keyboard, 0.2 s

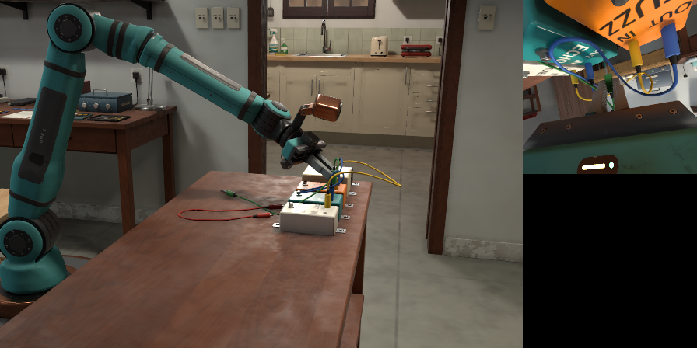R 170 350 1290, 64 49 -59, 67 1 74, 13. Camera 452, 0 26 96, 100 0 0

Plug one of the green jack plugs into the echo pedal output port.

> f5 s1 x13
